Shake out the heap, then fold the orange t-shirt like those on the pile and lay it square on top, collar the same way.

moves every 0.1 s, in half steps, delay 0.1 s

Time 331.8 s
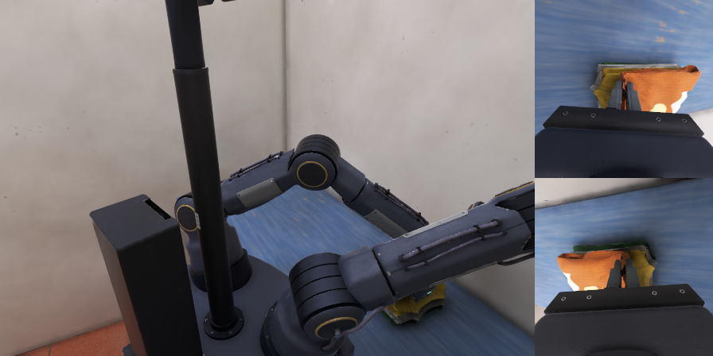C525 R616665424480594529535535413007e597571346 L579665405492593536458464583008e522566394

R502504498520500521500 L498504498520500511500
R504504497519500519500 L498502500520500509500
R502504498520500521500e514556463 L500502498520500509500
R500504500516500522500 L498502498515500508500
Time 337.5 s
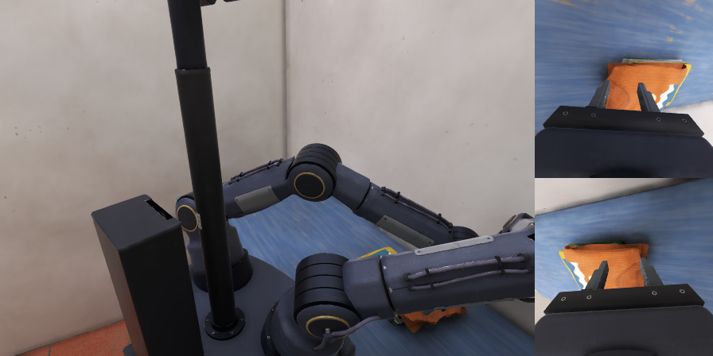C525 R623660408480592533533538414058e595571330 L584653390498594534455469584063e518563390

R490502500501498494500 L484476499498502490500
R492502499501498494500 L486482500497500492500
R494502499 L490488502497500494500
L494492501
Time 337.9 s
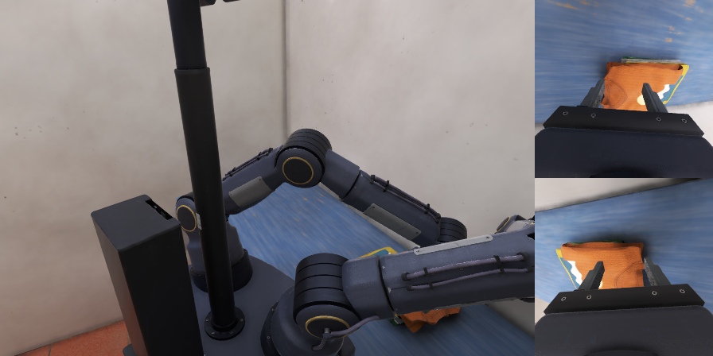C525 R622660408483593534536538415071e594570329 L582649390504595532454473585066e513556390

L496496501
hold
hold
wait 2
R496498503 L496496501
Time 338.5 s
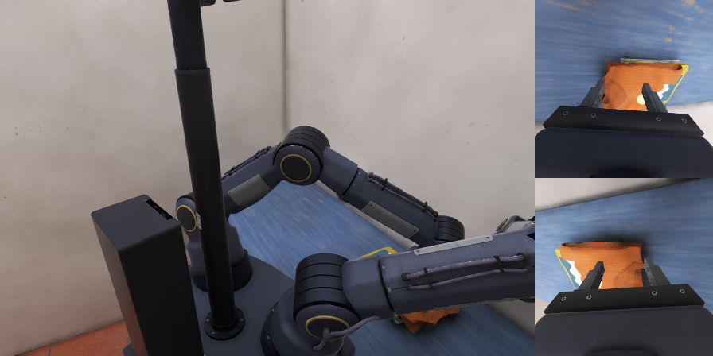C525 R622661408483593534536538415071e594570329 L582649390504595532454473585066e513556390

hold
R496498501
hold
hold
R498486498500500498539 L496496515496500499480
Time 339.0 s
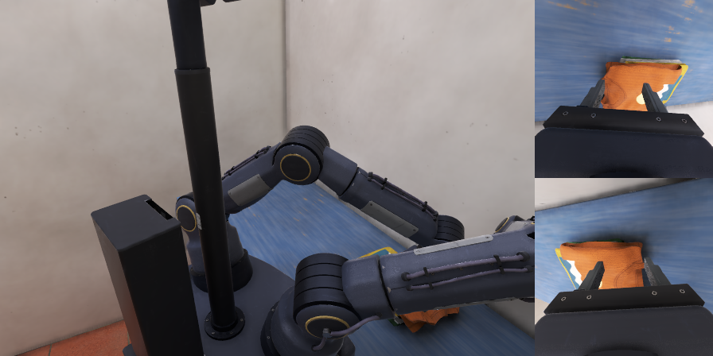C525 R622661408483593534536538415071e594570329 L582649390504595532454473585066e513556390

R499472496 L497492533489500498500
R499458492498500498500 L496488553484500499500
R500452490 L496488565482502499500
R500448488496500499500 L498490573480502499500
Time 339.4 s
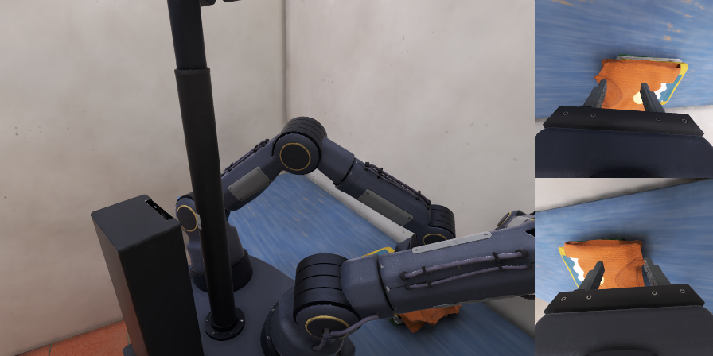C525 R622654406484593533536536414081e591565328 L582647398505597524454481587046e513549401

R498448488 L498492573477500498500
R496448488498500498500 L498496573479500497500
R496450486498502498500 L498498573482500499500
R496452486 L498500573484500499500
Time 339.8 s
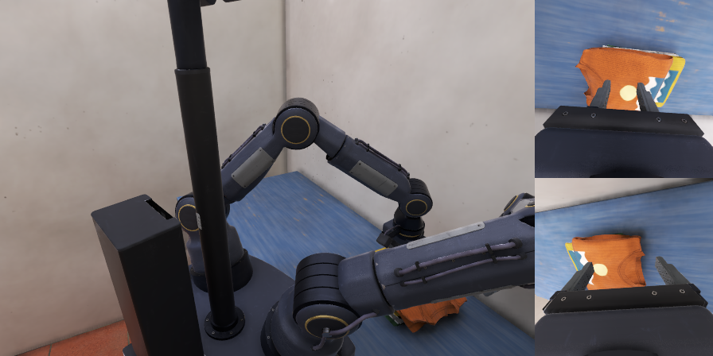C525 R622644404486594531536534413110e587558327 L582647414507599509455495589046e513545418

R494452487498500498500 L498504575484500499500
R490454485 L498508575484500499500
R488456486498500500500 L498508573484502499500
R485454484498500500500 L498512575484502499500
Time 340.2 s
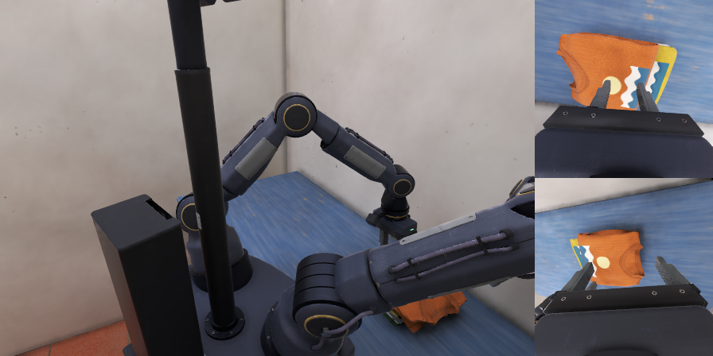C525 R621634401487594530536533413110e582553325 L582648430507600497455506589046e513545434

R486456486498500498500 L499514571484500499500
R488468488 L499512557486500500500
R489476492498500500500 L499510543490500500500
R491486495 L498506523
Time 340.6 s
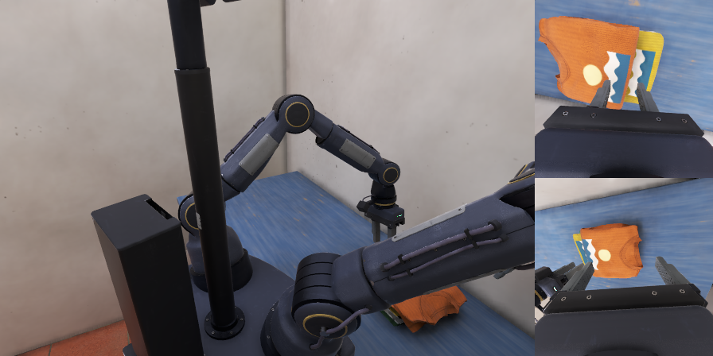C525 R619626398487595529536531412110e577548324 L582651444507599486455516588046e513549447

hold
hold
R498498500
hold
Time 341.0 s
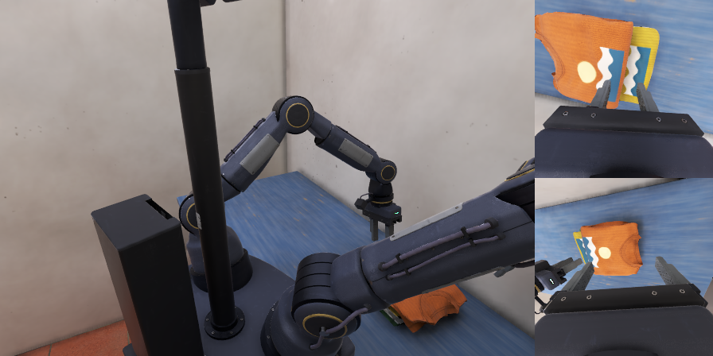C525 R619625398487595528536531412110e577548324 L582651445508599485456517588046e513549448

L500504498
L501510496498502498500
L503518493496504499500
L505524493496506499500
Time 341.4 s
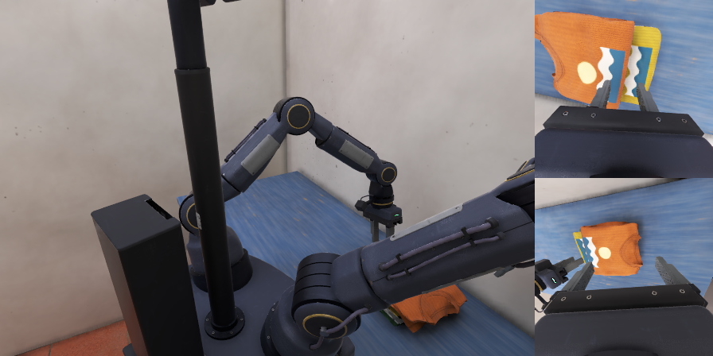C525 R619625398487595528536531412110e577548324 L583654445508598483457519588046e514551449

L505526493498506498500
L501528496498506498500
L500528498
L498528500
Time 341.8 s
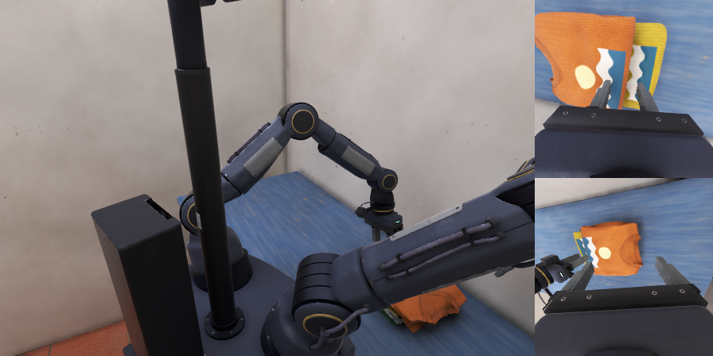C525 R619625398487595528536531412110e577548324 L584660444508598481460520590046e517555450

L498528498500500498500
L496528499
L496522499
L498514500
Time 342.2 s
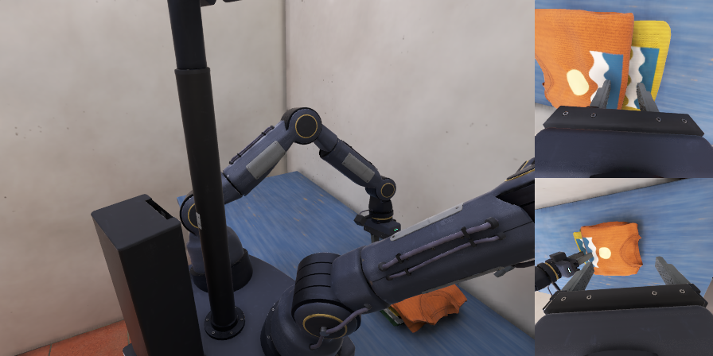C525 R619625398487595528536531412110e577548324 L584666443508598481461521590046e519558451

L498508500
hold
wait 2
L500498498500500500479
L501500494
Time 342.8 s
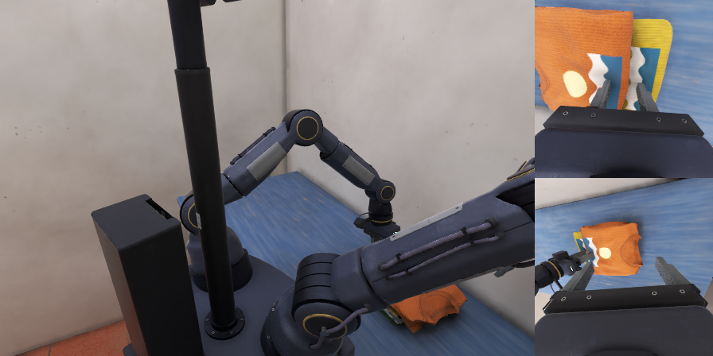C525 R619625398487595528536531412110e577548324 L584667443508598481461521590046e519559451

L500500490
L500500490
hold
L500498498
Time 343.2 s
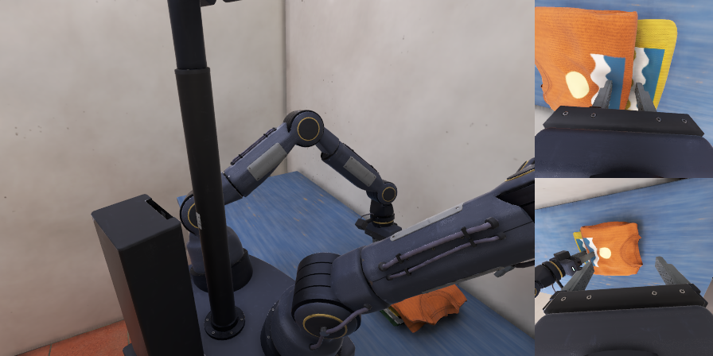C525 R619625398487595528536531412110e577548324 L585668442508598481461521590026e520559450

hold
hold
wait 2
L497500496500500500490
L499500494500500500490
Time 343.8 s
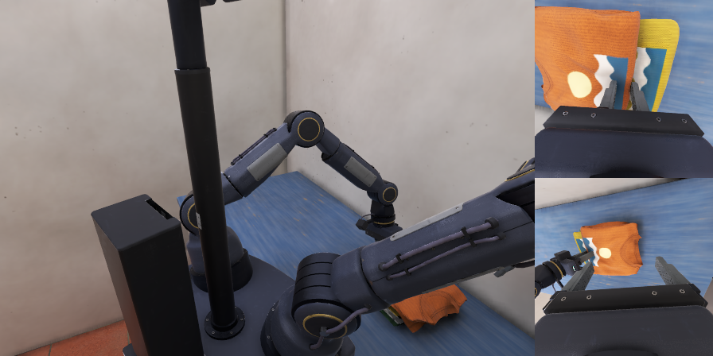C525 R619625398487595528536531412110e577548324 L585668441508598481461521590025e520559450

L501500492500500500490
L501500494500500500491
L499500496500500500493
L498498498500500500493
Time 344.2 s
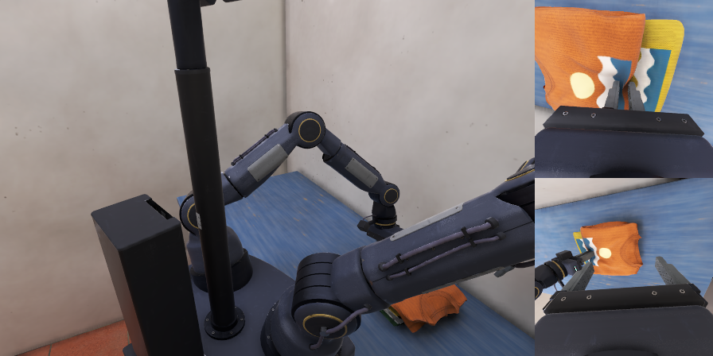C525 R619625398487595528536531412110e577548324 L585668440508598481460520590007e521560449

hold
L498498500500500498495
hold
L496502501500500500500
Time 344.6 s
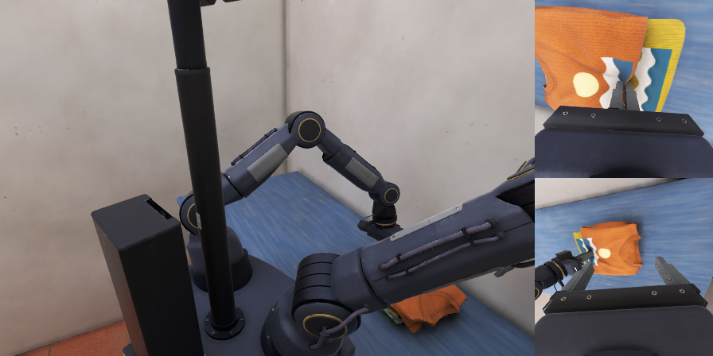C525 R619625398487595528536531412110e577548324 L586667440509598481461521590004e520559449

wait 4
L494496503498500500500
L493492505496498499500
L491492509496498499500
L490492512495498497500e494496511
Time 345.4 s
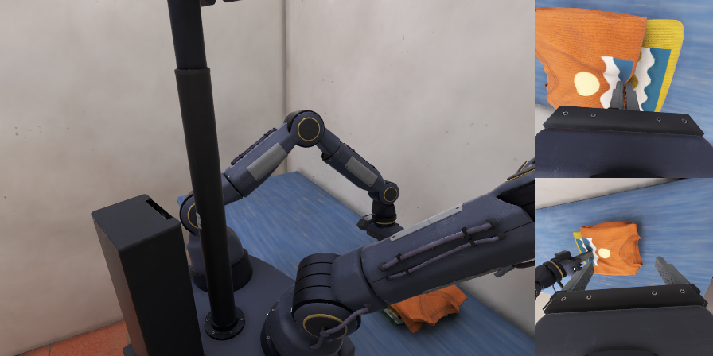C525 R619625398487595528536531412110e577548324 L585666441509597479460523589004e519559451

L490496514495498497500
L490498516495498497500
L488498516496498499500
L489498518496498499500
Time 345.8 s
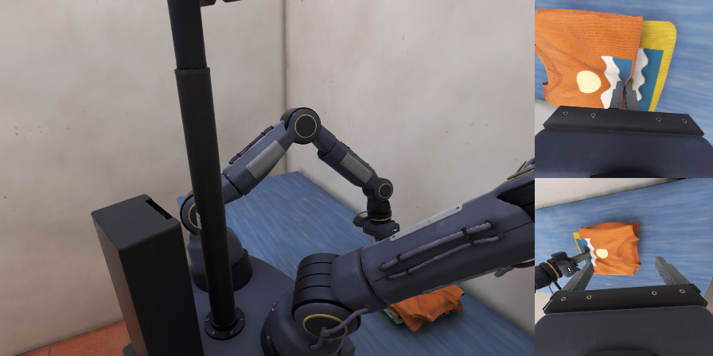C525 R619625398487595528536531412110e577548324 L584666443512596476459527587004e517558454

L487498518496498499500
L486498516495498497500
L487498518495498497500
L487498520496498499500
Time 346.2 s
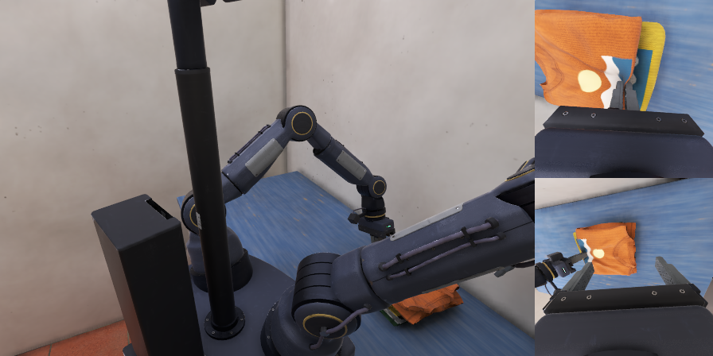C525 R619625398487595528536531412110e577548324 L581666447513595473459530586004e515558459

L487498522496498499500
L487498520495498497500
L487498518
L490500512498498498500
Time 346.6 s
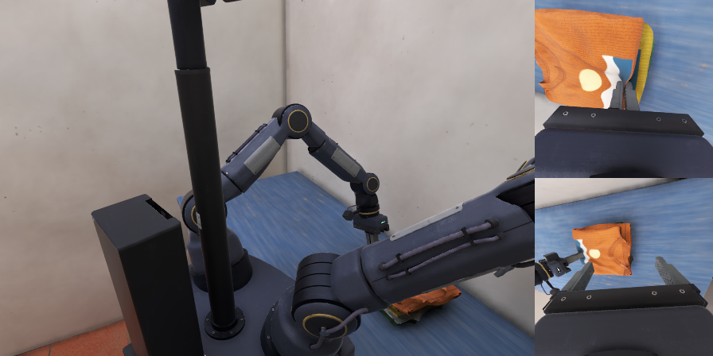C525 R619625398487595528536531412110e577548324 L579666452515594471458533584004e512558463

L493500505
L496498503
hold
hold
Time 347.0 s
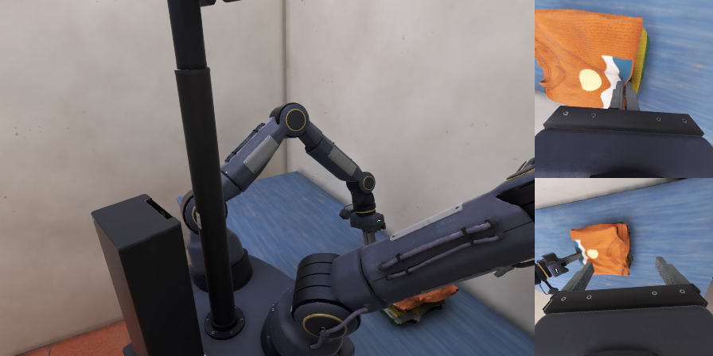C525 R619625398487595528536531412110e577548324 L578666453516594470457534584004e512558464

hold
L493500509
L488502516
L490502514
hold
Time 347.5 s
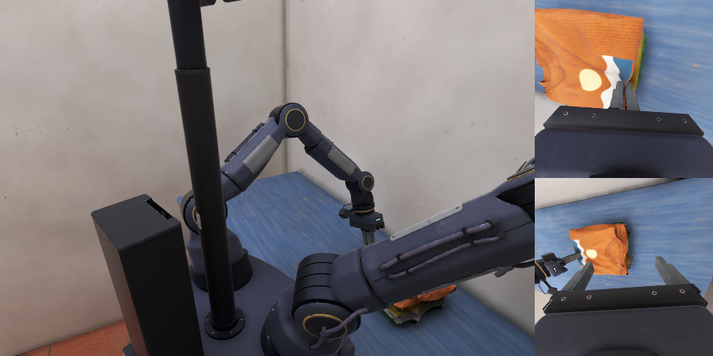C525 R619625398487595528536531412110e577548324 L577666455516594470457534584004e511558465

hold
hold
L496498501500500500540
L496496503500500500540
L495494505500500500540
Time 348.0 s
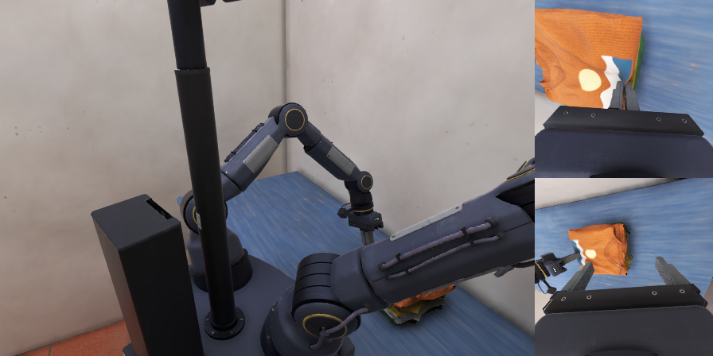C525 R619625398487595528536531412110e577548324 L577666455515594470457534584004e511558465

L493490509500500500540
L490482514500500500540
L490472516500500500540
L492462511500500500533
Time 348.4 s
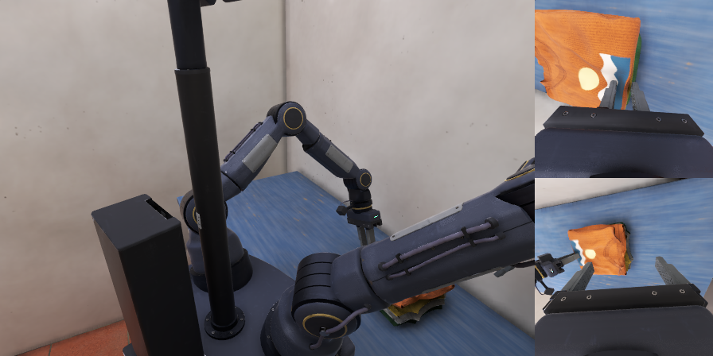C525 R619625398487595528536531412110e577548324 L576663458515594470457534584044e508556466

L495458505
L496472501
L496490501
hold
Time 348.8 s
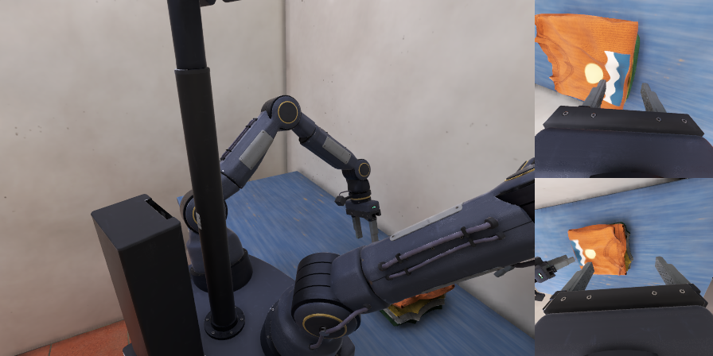C525 R619625398487595528536531412110e577548324 L575657459515594470457534584066e506553465

hold
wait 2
L497482496500500500540
L499462492502500500540
L500442486504500501540
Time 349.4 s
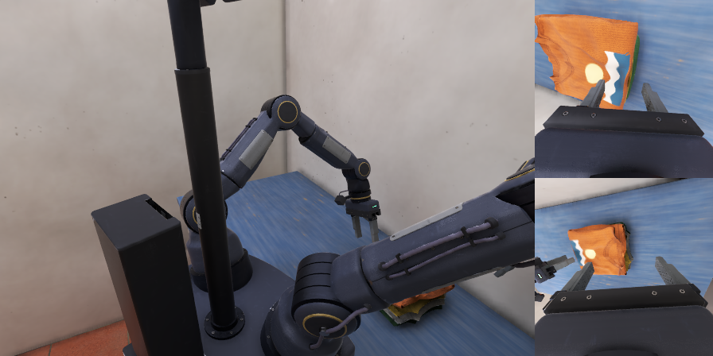C525 R619625398487595528536531412110e577548324 L575655458515594470457533584066e505550464

L499430480505500503540
L502422473507500503527
L503424471507500503500
L505428467507500503500
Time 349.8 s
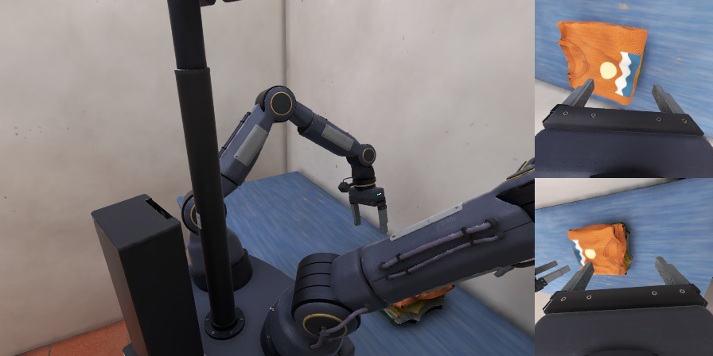C525 R619625398487595528536531412110e577548324 L576640453514596474457529585106e501543457

L505430465505500503500
L505444469505500503500
L504458477
L500480488502500502500
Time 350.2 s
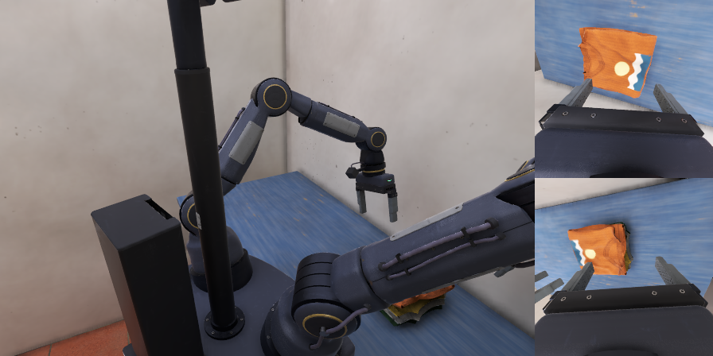C525 R619625398487595528536531412110e577548324 L578627446511597478456525586110e499538451

L497492496
hold
hold
R484496490 L484496499
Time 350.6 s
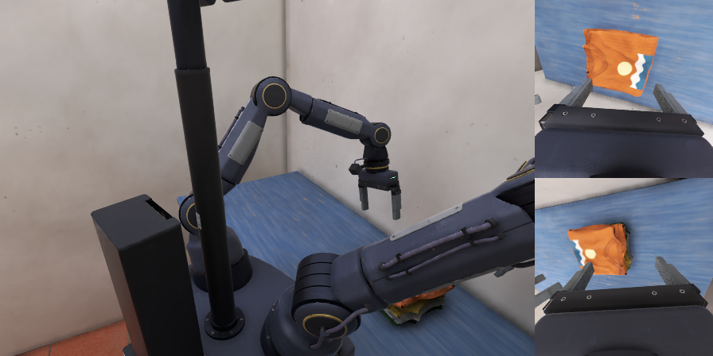C525 R619625398487595528536531412110e577548324 L578625446511597479456524586110e499538450

R471492482 L465494495
R455488473 L446490490
R442488465 L433488488
R437486461 L425486488
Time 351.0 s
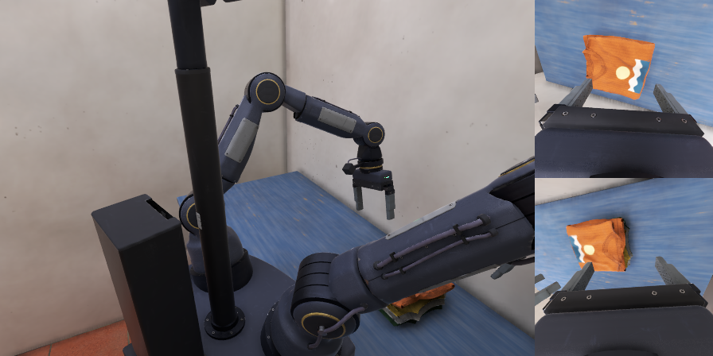C525 R612624393487595528536531412110e569542320 L570624444511597479456524586110e491533450

R437486461 L425486488
R437486461 L427486489
R439488463 L429488489
R451490469e435466510 L440490491
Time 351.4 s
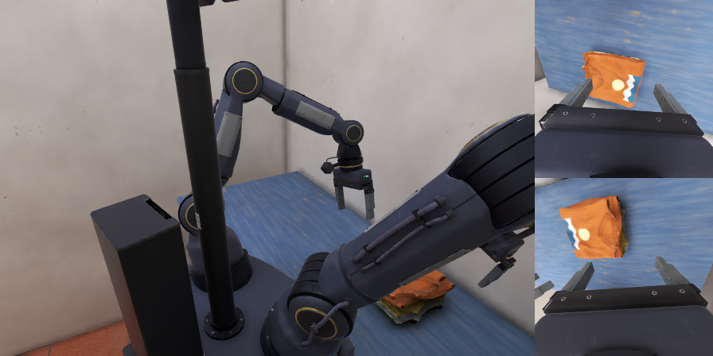C525 R599621385487595528536531412110e552532320 L555621442511597479456524586110e477527449

R464492477e458482501 L457492495
R480496489e481494495 L477496498
Re495500497
hold
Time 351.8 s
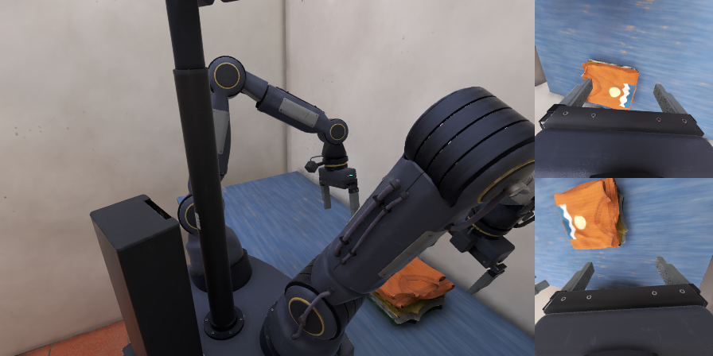C525 R593620381487595528536531412110e546529320 L547620441511597479456524586110e472526449

hold
R498498498
hold
R498498498
R497498496e501502494
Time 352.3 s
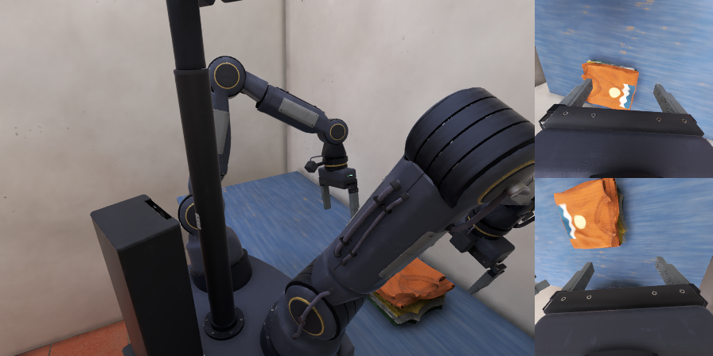C525 R593620381487595528536531412110e546529320 L547620441511597479456524586110e472526449

hold
R498498498
hold
hold
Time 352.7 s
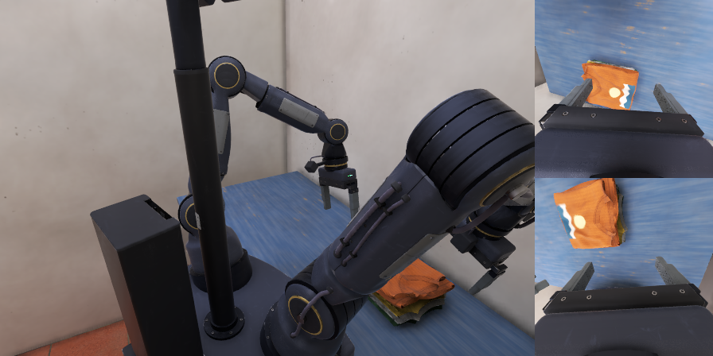C525 R593620381487595528536531412110e546530320 L547620441511597479456524586110e472526449

hold
hold
hold
hold
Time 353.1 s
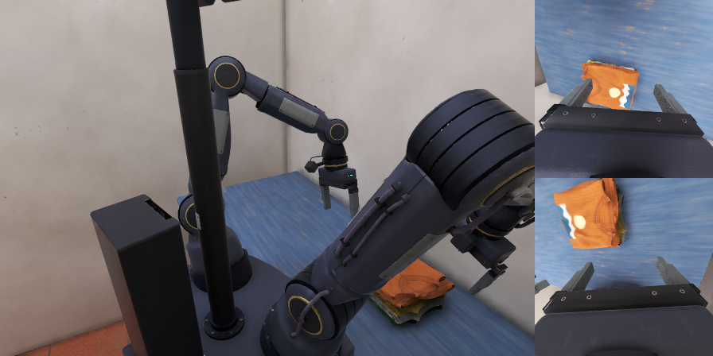C525 R593620381487595528536531412110e546530320 L547620441511597479456524586110e472526449

hold
hold
hold
hold
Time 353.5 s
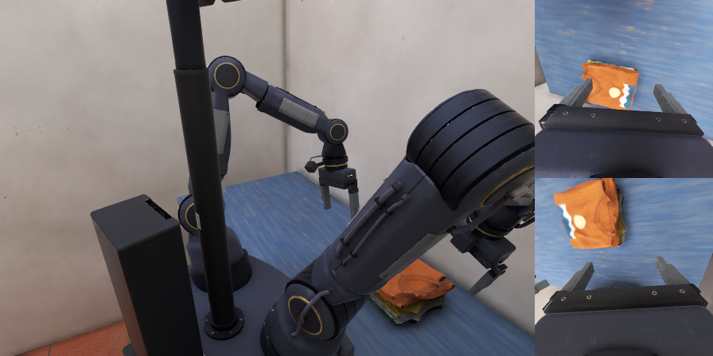C525 R593620381487595528536531412110e546530320 L547620441511597479456524586110e472526449

done
